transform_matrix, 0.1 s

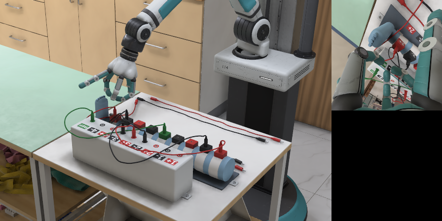R 699 -188 157, 39 -16 -91, 28 96 -5, 23, tips 0 -22 133, 112 -37 130, 11 15 132, -11 15 132, -113 -37 129. Base. Camera 1972 958 1006, -72 -52 -46, -59 81 1
matrix: -0.876 0.280 0.393 0.699 0.235 0.959 -0.159 -0.188 -0.421 -0.047 -0.906 0.157; gripper: 0.023; thumb: 0.000 -0.022 0.133; index: 0.112 -0.037 0.130; middle: 0.011 0.015 0.132; ring: -0.011 0.015 0.132; little: -0.113 -0.037 0.129
base: 0.000 0.000 0.000

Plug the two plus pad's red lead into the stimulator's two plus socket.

matrix: -0.889 0.253 0.381 0.692 0.208 0.965 -0.158 -0.190 -0.407 -0.061 -0.911 0.181; gripper: 0.017; thumb: 0.000 -0.020 0.132; index: 0.113 -0.037 0.129; middle: 0.010 0.014 0.132; ring: -0.010 0.014 0.132; little: -0.112 -0.037 0.129
